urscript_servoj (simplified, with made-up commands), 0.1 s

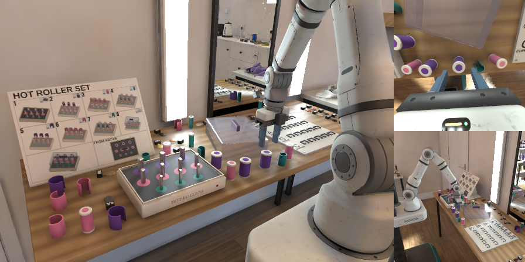R joints 25 25 124 0 31 -23, 448 -182 104, 0 0 -100, -2 -100 0, 56. Torso joints 489. Base. Camera -124 524 533, 74 -52 -41, -56 -83 3
servoj([0.4376, 0.4402, 2.1597, -0.0055, 0.5394, -0.4096])
rq_move(126)
set_torso([0.489])
set_base([0.000, 0.000, 0.0000])

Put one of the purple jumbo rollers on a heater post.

servoj([0.4358, 0.4480, 2.1633, 0.0000, 0.5252, -0.4130])
